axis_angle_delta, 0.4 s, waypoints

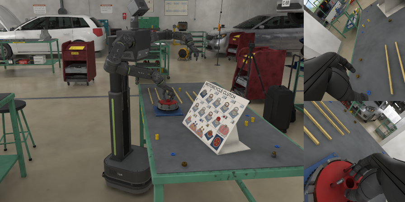R 437 -244 940, 0 1 -100, 78 63 1, 26, tips 11 20 104, 20 59 106, 5 58 105, -8 36 47, -18 36 42. L 452 301 1138, 0 0 -100, -91 42 0, 34, tips 13 -8 105, 13 -71 105, 5 -37 62, -8 -34 56, -18 -33 50. Base. Camera 1081 -1905 1504, -40 86 -31, 91 42 0

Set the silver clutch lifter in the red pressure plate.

right position: -0.1 0.0 3.5; gripper: 3.8; thumb: 0.1 -0.6 0.0; index: 0.0 0.6 0.0; middle: 0.0 0.7 0.0; ring: 0.0 -0.1 0.3; little: 0.1 -0.3 0.4
left position: 0.0 0.0 0.0; rotation: 0.13 0.99 0.02 0.1; thumb: 0.0 0.0 0.0; middle: 0.0 0.0 0.0; ring: 0.0 -0.1 0.0; little: 0.0 0.0 0.0
base: 0.0 0.0 0.0
